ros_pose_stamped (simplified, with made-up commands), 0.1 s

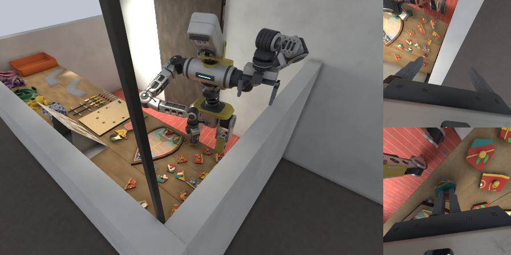R 259 5 51, 0 1 -100, 63 77 1, 11. L 377 339 539, 0 0 -100, 0 100 0, 110. Base. Camera 1062 454 960, -65 -37 -66, -49 87 -1
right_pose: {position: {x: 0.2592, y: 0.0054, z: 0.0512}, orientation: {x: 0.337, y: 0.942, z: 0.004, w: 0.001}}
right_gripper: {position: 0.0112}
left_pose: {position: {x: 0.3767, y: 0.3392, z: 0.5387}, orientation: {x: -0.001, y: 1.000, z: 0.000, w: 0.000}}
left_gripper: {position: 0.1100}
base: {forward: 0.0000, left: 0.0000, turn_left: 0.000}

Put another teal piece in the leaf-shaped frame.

right_pose: {position: {x: 0.2792, y: -0.0336, z: 0.0758}, orientation: {x: 0.246, y: 0.969, z: 0.002, w: 0.002}}
right_gripper: {position: 0.0003}
left_pose: {position: {x: 0.3767, y: 0.3387, z: 0.5389}, orientation: {x: -0.001, y: 1.000, z: 0.000, w: 0.000}}
base: {forward: -0.0001, left: -0.0001, turn_left: 0.000}
